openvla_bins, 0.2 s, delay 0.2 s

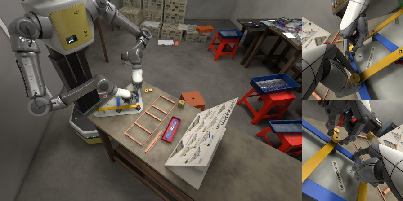R -159 16 1024, 2 65 76, 99 -13 9, 0, tips 27 86 101, 31 119 130, 6 44 70, -11 41 63. L -104 -76 1073, -3 66 75, -15 -75 65, 12, tips 15 -31 134, 17 -70 135, 7 -49 68, -12 -46 60. Base. Camera 822, 3 -66 -75

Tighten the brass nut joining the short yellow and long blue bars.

128 128 128 128 128 128 1 128 128 128 128 128 128 128 128 128 128 128 128 128 128 128 128 128 128 78 127 133 128 127 122 128 128 128 130 129 129 130 128 128 128
